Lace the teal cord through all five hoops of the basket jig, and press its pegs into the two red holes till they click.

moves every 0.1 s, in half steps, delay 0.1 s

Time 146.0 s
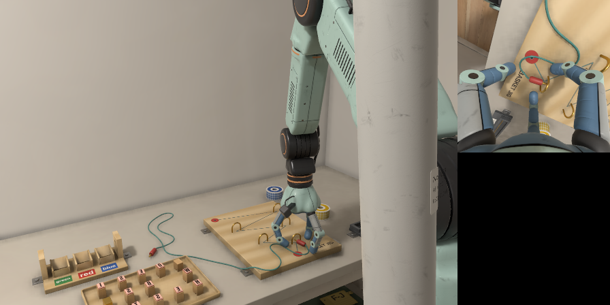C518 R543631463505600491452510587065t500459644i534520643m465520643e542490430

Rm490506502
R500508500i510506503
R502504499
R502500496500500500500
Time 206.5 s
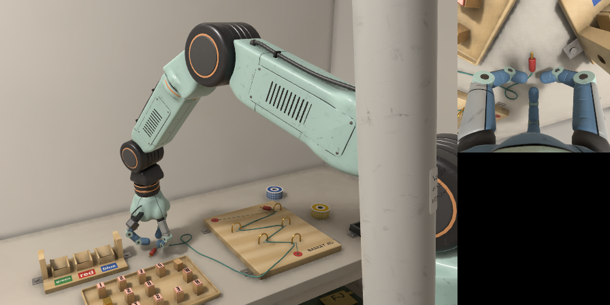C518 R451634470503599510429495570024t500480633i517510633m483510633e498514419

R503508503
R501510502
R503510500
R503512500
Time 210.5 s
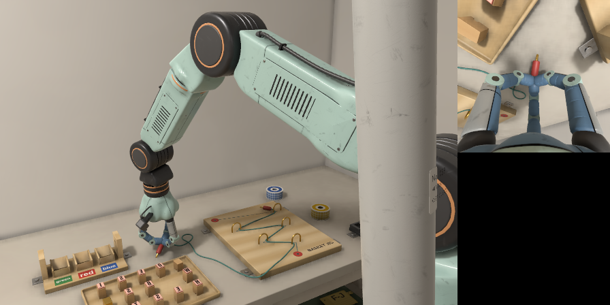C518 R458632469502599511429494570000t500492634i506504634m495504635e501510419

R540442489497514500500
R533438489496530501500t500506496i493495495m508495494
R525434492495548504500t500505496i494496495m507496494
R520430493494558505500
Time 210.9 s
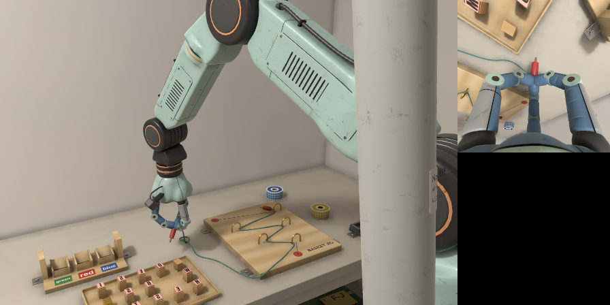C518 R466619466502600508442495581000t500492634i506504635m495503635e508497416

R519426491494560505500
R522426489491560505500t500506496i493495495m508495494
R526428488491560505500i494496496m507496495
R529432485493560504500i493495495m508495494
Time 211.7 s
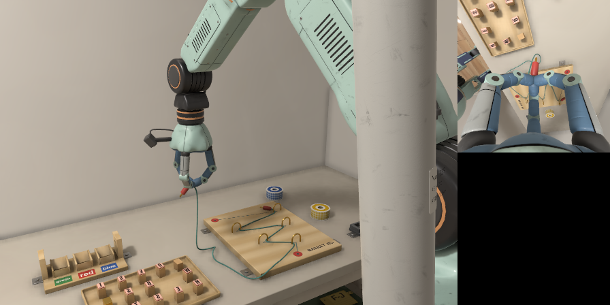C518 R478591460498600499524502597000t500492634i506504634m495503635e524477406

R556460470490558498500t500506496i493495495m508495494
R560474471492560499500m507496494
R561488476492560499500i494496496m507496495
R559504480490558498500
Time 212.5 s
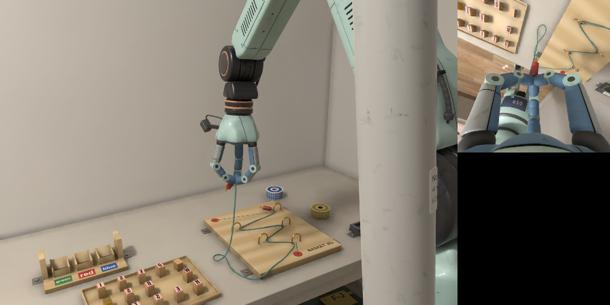C518 R504586450495599487593509534000t500492634i506504634m495503635e538467398

R551554498489558494500
R551558501489560494500i494495495m507495494
R551556501489560491500i493495495m508495494
R551554503489556491500t500507495i492495494m509495493
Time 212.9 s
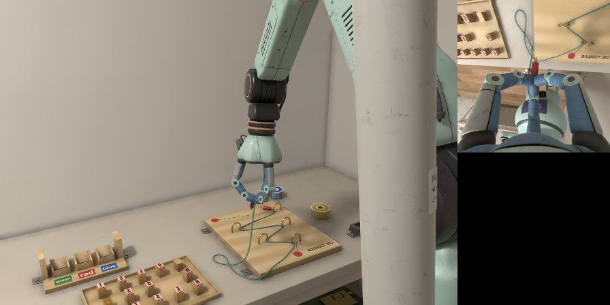C518 R515598449492598482599506489000t500492634i506504634m495503635e539470405

R552556505491556492500i491494493m509494492
R555556508489556491500t500506496i494496495m507495494
R560558508488558489500m507496495
R556552509489556488500
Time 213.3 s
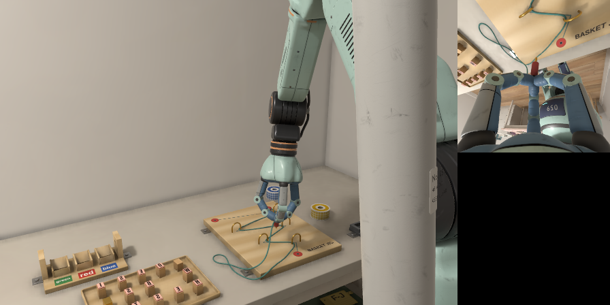C518 R527610450490597477585496448000t500492634i506504634m495503635e541476415

R550546509489554488500m507495494
R536542508492540491500i493495495m508495494
R521538506496520495500m507495494
R510524502499506498500i494496496m507496495
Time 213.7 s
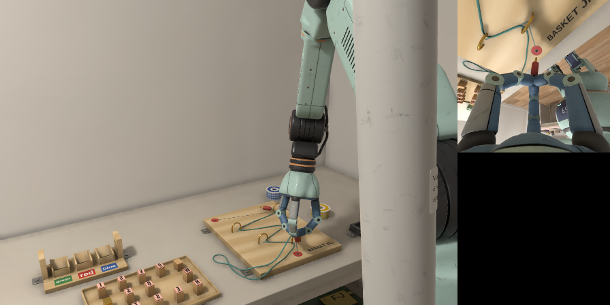C518 R537620452488596473562486423000t500492634i506504634m495503635e546483424

hold
Rt500505496
hold
R497502500
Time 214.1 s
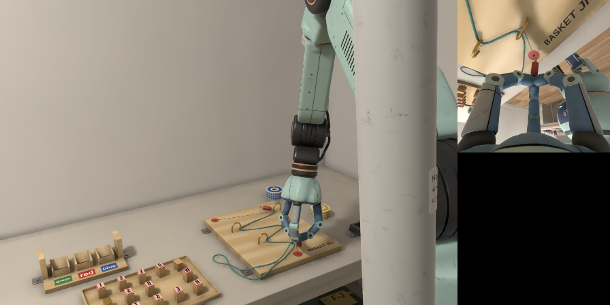C518 R537622452488596473561486422000t500492634i506504634m495503635e546485427

R493506495
R488510486
R489512488
R495510494
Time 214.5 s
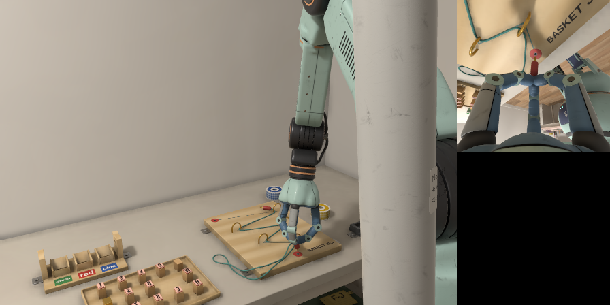C518 R536624450488596473561486422000t500492634i506504634m495503635e545486427

R499506498
R500506497
R500506494
R499504490
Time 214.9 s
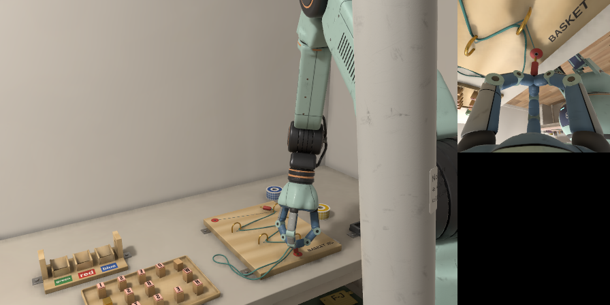C518 R535625449488596473561486422000t500492634i506504634m495503635e544487427

R498506486
R498508486
R499506490
hold
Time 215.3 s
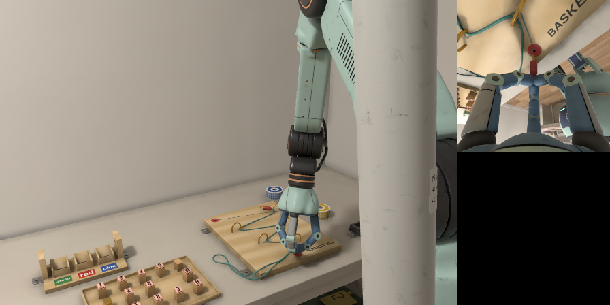C518 R535627447488596473561486422000t500492634i506504634m495503635e544487427

hold
R502500499
R503502497
R503502500
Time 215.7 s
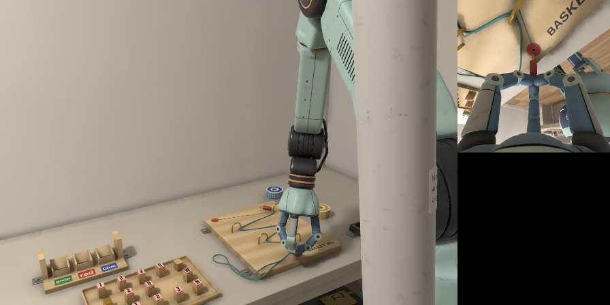C518 R535627446488596473561486422000t500492634i506504634m495503635e544487427

R504500505
R501500504
R500500503
R500500503
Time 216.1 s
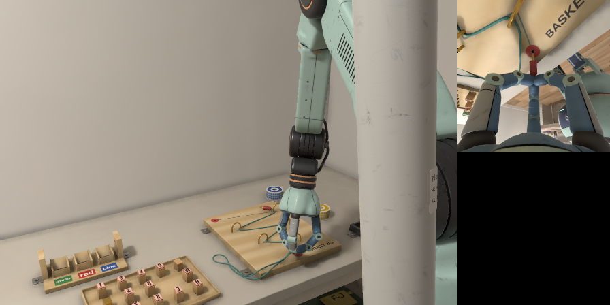C518 R536627447488596473561486422000t500492634i506504634m495503635e544487428

R500500503
R500504503
R500506506
R501504507
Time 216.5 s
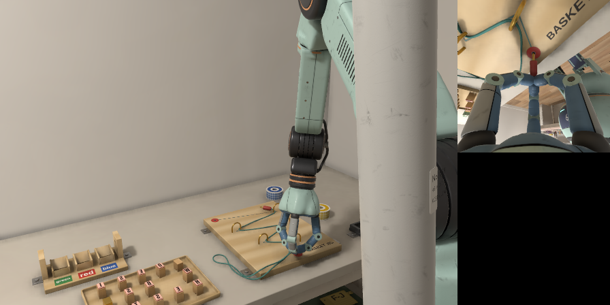C518 R536627448488596473561486422000t500492634i506504634m495503635e544488428

R502504506
Rt500506496i493495495m507495494
Ri493495494m508495493
Rt500507496i492494494m509494493
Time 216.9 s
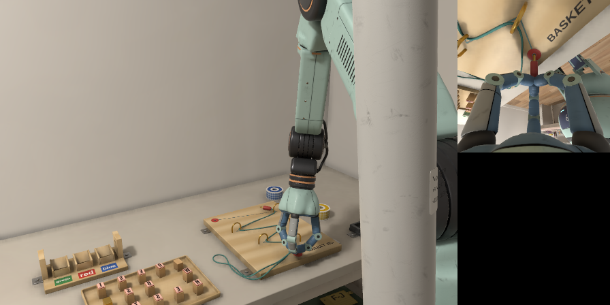C518 R536627448488596473561486422000t500493634i506504634m495504635e544488429

Rt500507495i491494493m510494492
Rt500508494i490493492m511493491
R504504507494500502500
R506502510484500506500
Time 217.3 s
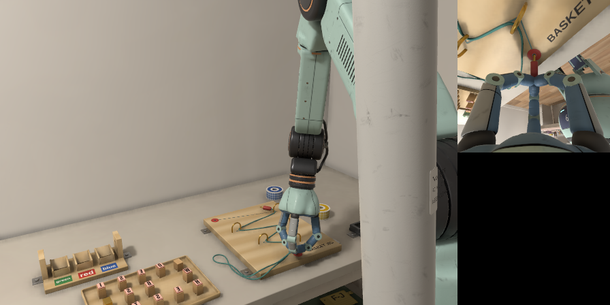C518 R536627448488595473561485422000t500493634i506505634m495504635e544488429

R508502515477500510500
R507502518472500511500
R507502518471500512500t500507495
R507504518469500514500
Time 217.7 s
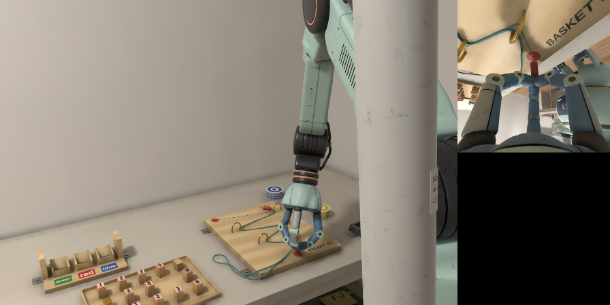C518 R537626450482588457563476426000t500494633i506505634m495503635e547494434

R507506518469500514500
R507508518471500512500
R505510509482502507500
R503514503
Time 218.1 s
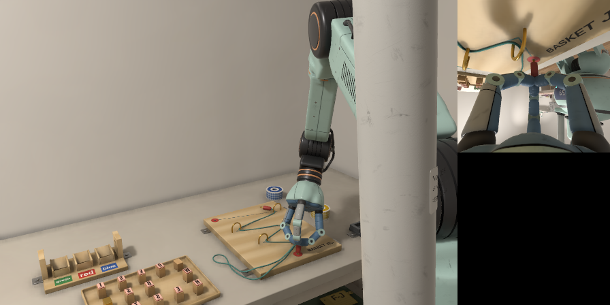C518 R538626453474575440565468432000t500494633i506505634m496503635e552505442

R499516498497500500500
R500518497
R500516497
hold
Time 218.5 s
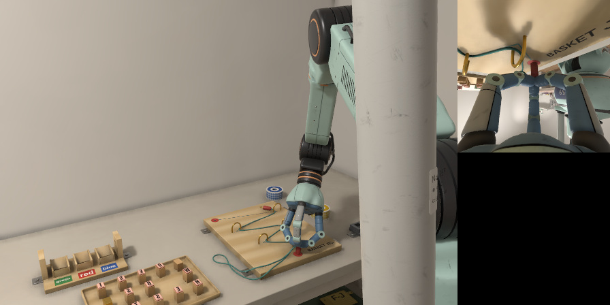C518 R538627453474574439565467432000t500494633i506505633m496503634e552508444

R500512497500500500500
hold
R500510497
R502500499
R502490499
